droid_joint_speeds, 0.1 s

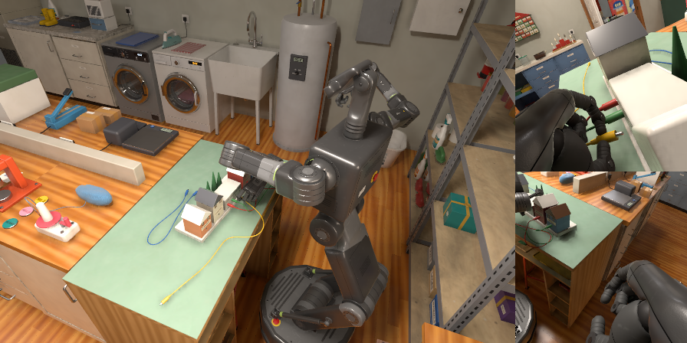R joints 133 106 -109 79 -62 101 143, 252 -565 1132, -20 35 -92, 87 50 0, 8, tips 18 30 106, 18 64 108, 6 43 74, -10 40 66, -22 39 60. L joints 82 -2 -125 89 -97 115 22, 365 117 899, 23 39 -89, 21 -92 -34, 1, tips 19 -35 107, 23 -55 108, 6 -46 63, -10 -44 56, -22 -42 51. Torso joints 383. Base. Camera -291 849 1865, 48 -61 -63, -78 -63 2

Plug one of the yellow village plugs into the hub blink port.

[0.00, 0.00, 0.00, 0.00, 0.00, 0.00, 0.00, 0.91, 0.000, 0.000, 0.000, 0.000, 0.000, 0.000, 0.000, 0.000, 0.000, 0.000, 0.000, 0.000, 0.000, 0.000, 0.000, 0.02, -0.01, 0.00, -0.07, -0.01, -0.01, -0.09, 1.00, 0.000, 0.000, 0.000, 0.000, 0.000, 0.000, 0.000, 0.000, 0.000, 0.000, 0.000, 0.000, 0.000, 0.000, 0.000, 0.000, 0.000, 0.000, 0.00]
